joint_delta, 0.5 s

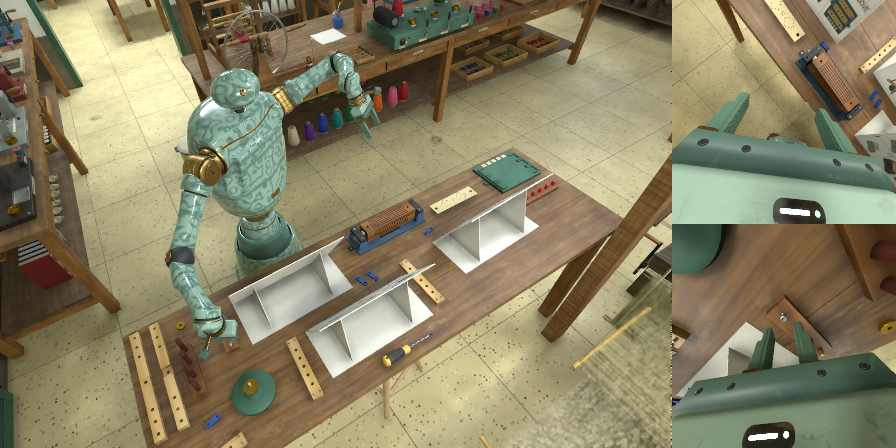R joints 18 54 15 72 105 -139 -89, 361 -606 76, -10 13 -99, -87 -50 2, 28. L joints 129 69 -101 126 118 -104 -83, 462 312 355, 46 6 -88, 15 -99 1, 92. Torso joints 321. Base. Camera 1025 -908 1279, -36 56 -74, 87 48 -6

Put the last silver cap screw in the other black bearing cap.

R502465510467426548440500 L500501500500500500500500 B500500500
